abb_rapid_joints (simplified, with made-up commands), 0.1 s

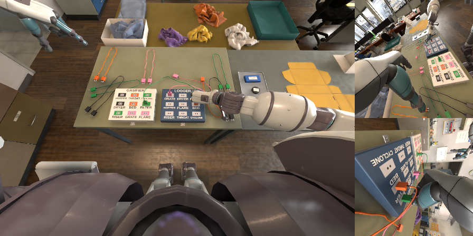R joints 46 64 -79 130 1 -28 -5, 494 -119 89, 77 1 -64, 0 100 2, 0, tips 16 52 153, 24 70 156, 9 55 79. L joints 91 81 -80 98 121 -74 -62, 558 468 348, 0 0 -100, -26 97 0, 85, tips 22 14 152, 22 -129 153, 8 -54 93. Torso joints 563. Base. Head 0 69. Camera 89 1 697, 37 0 -93, 0 -100 0
T_ROB_R: MoveAbsJ [45.5,63.8,-79.1,130.0,0.6,-27.7,-5.3], v10, fine, tool0;
T_ROB_R: g_MoveTo 0.0;
T_ROB_R: Set_thumb [16.3,52.4,152.7];
T_ROB_R: Set_index [24.1,70.5,156.4];
T_ROB_R: Set_middle [8.6,54.9,79.1];
T_ROB_L: MoveAbsJ [90.6,81.0,-79.6,98.2,121.0,-73.9,-61.7], v10, fine, tool0;
T_ROB_L: g_MoveTo 85.4;
T_ROB_L: Set_thumb [21.5,13.9,151.8];
T_ROB_L: Set_index [21.8,-129.4,152.5];
T_ROB_L: Set_middle [8.3,-54.5,93.1];
Set_torso [562.8];
Set_base [0.0,0.0,0.0];
Set_head [0.0,68.7];

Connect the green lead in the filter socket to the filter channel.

T_ROB_R: MoveAbsJ [46.2,63.8,-79.5,129.7,1.5,-27.9,-5.9], v80, fine, tool0;
T_ROB_R: Set_thumb [22.3,55.4,151.7];
T_ROB_R: Set_index [26.1,61.5,153.4];
T_ROB_R: Set_middle [8.6,54.9,82.1];
T_ROB_L: MoveAbsJ [90.8,80.9,-79.4,98.2,121.0,-74.1,-61.5], v30, fine, tool0;
T_ROB_L: g_MoveTo 85.3;
T_ROB_L: Set_thumb [21.5,13.6,151.9];
T_ROB_L: Set_index [22.6,-129.5,152.5];
T_ROB_L: Set_middle [8.4,-53.9,93.5];
Set_torso [561.9];
Set_base [-0.1,0.0,0.0];
